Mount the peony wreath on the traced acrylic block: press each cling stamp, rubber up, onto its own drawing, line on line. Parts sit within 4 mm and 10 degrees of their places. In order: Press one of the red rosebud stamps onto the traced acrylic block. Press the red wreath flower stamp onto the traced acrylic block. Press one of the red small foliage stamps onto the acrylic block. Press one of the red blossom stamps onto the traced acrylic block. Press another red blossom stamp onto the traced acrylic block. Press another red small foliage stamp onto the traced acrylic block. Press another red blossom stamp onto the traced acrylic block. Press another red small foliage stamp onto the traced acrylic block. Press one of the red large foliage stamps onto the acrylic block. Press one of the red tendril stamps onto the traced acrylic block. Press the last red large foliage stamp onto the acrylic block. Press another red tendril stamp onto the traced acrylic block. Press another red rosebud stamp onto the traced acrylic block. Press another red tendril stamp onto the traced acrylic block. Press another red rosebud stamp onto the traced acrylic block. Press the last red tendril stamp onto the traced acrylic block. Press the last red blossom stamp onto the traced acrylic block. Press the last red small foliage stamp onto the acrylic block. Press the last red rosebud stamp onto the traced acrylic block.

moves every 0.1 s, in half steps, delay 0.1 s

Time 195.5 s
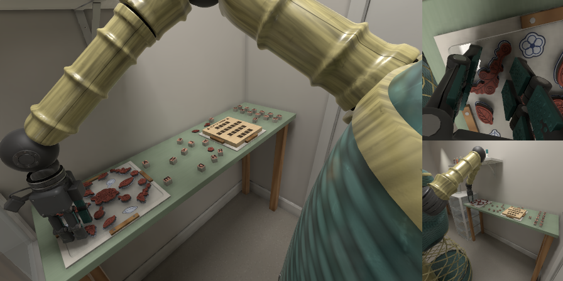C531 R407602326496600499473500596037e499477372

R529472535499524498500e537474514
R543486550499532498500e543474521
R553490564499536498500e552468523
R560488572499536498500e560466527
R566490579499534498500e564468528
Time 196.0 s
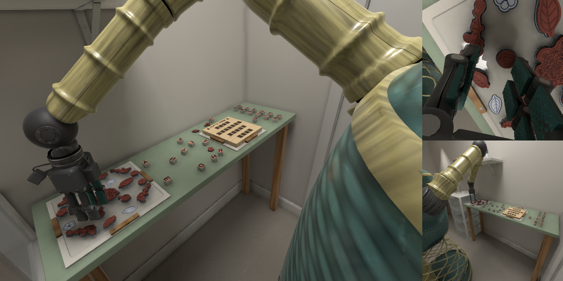C531 R418596339496600500500500600040e513468377

R570492584501534498500e568468528
R572490584501536498500e568470526
R572492584501536498500e569474524
R572494584499536498500e567478523
R570496584499536498500e567480523
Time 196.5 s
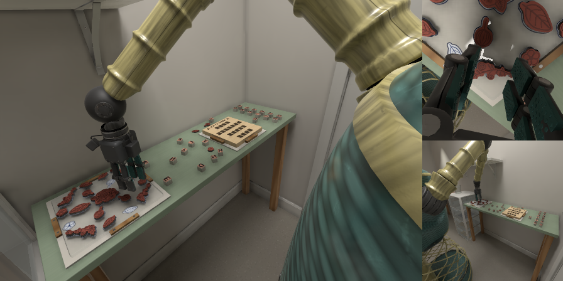C531 R438594362497600501533500594040e532461384

R570496586501536498500e564482521
R572500584501534498500e563486517
R570502584501534498500e561488516
R570504584499536498500e559490517
R570504584499536498500e557492517
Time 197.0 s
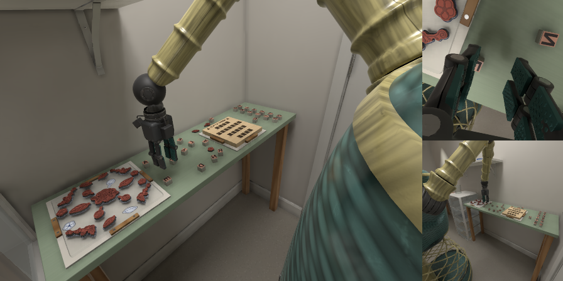C531 R457593385498600501563500578040e550457390

R572506584501534498500e556496515
R571508582501534498500e554498514
R569508582499536498500e551500512
R566508579499536498500e545500512
R560508572501534498500e538502510
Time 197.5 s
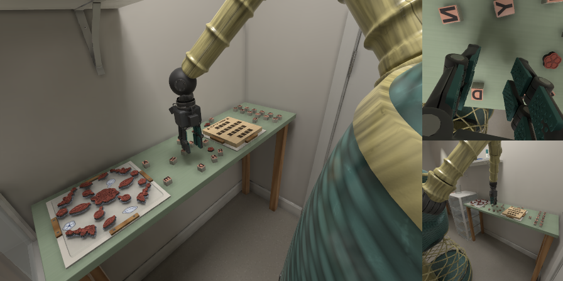C531 R477595408499600500585501552040e566457395

R548506559501532498500
R538506545499530498500
R526504532499522498500
R516502518502514499500
R507500509502508499500
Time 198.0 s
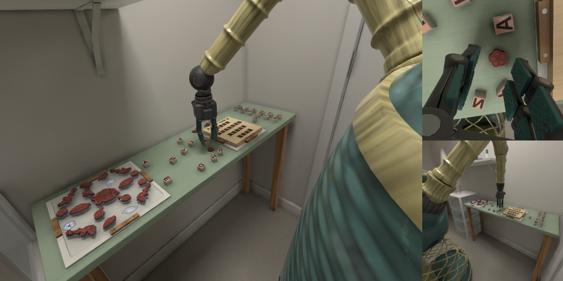C531 R488597421500600499596500528040e571457396

hold
hold
R499518498500504500500
R499534496500508500500
R499542498500506500500e476514509
